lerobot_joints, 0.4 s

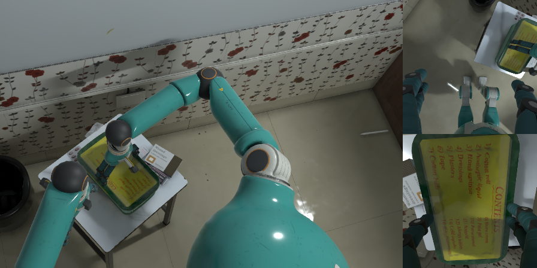R joints 95 62 -59 110 76 -90 -3, 511 -160 572, 0 1 -100, 32 95 1, 114, tips 0 -66 145, 12 65 147, -12 65 147. L joints 147 63 -77 107 -65 97 -12, 473 90 846, 0 0 -100, 0 -100 0, 126, tips 0 75 145, 12 -74 147, -12 -74 147. Torso joints 195. Camera 162 406 2189, 10 -44 -89, -88 -46 13
{"right_j1.pos": 94.9, "right_j2.pos": 62.3, "right_j3.pos": -59.4, "right_j4.pos": 110.2, "right_j5.pos": 76.0, "right_j6.pos": -90.2, "right_j7.pos": -3.3, "right_grip.pos": 91, "right_thumb_x.pos": 0.0, "right_thumb_y.pos": -66.2, "right_thumb_z.pos": 145.2, "right_index_x.pos": 11.5, "right_index_y.pos": 65.2, "right_index_z.pos": 146.5, "right_middle_x.pos": -11.5, "right_middle_y.pos": 65.3, "right_middle_z.pos": 146.8, "left_j1.pos": 146.9, "left_j2.pos": 63.2, "left_j3.pos": -77.1, "left_j4.pos": 107.4, "left_j5.pos": -65.0, "left_j6.pos": 97.5, "left_j7.pos": -11.5, "left_grip.pos": 100, "left_thumb_x.pos": 0.0, "left_thumb_y.pos": 75.1, "left_thumb_z.pos": 145.4, "left_index_x.pos": 11.5, "left_index_y.pos": -74.0, "left_index_z.pos": 146.6, "left_middle_x.pos": -11.5, "left_middle_y.pos": -74.0, "left_middle_z.pos": 146.6, "t1.pos": 195.2}

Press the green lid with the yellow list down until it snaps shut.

{"right_j1.pos": 94.0, "right_j2.pos": 61.8, "right_j3.pos": -59.9, "right_j4.pos": 109.5, "right_j5.pos": 74.9, "right_j6.pos": -89.2, "right_j7.pos": -3.6, "right_grip.pos": 91, "right_thumb_x.pos": 0.0, "right_thumb_y.pos": -66.3, "right_thumb_z.pos": 145.1, "right_index_x.pos": 11.5, "right_index_y.pos": 65.5, "right_index_z.pos": 146.4, "right_middle_x.pos": -11.5, "right_middle_y.pos": 65.7, "right_middle_z.pos": 146.7, "left_j1.pos": 146.9, "left_j2.pos": 63.2, "left_j3.pos": -77.1, "left_j4.pos": 107.4, "left_j5.pos": -65.0, "left_j6.pos": 97.5, "left_j7.pos": -11.5, "left_grip.pos": 100, "left_thumb_x.pos": 0.0, "left_thumb_y.pos": 75.1, "left_thumb_z.pos": 145.4, "left_index_x.pos": 11.5, "left_index_y.pos": -74.0, "left_index_z.pos": 146.6, "left_middle_x.pos": -11.5, "left_middle_y.pos": -74.0, "left_middle_z.pos": 146.6, "t1.pos": 195.2}
